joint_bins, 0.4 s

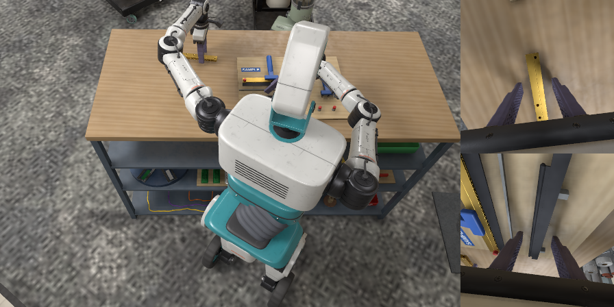R joints 80 -11 -83 51 -71 75 -67, 427 213 30, -32 49 -81, -83 -55 0, 58. L joints 96 64 -104 54 97 -84 -77, 493 588 21, 0 0 -100, -91 -41 0, 60. Torso joints 330. Base. Camera -539 -177 1206, 46 27 -84, 53 -85 2

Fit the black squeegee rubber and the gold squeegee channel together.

128 129 128 129 128 127 130 37 128 128 128 127 128 128 127 39 128 128 128 128
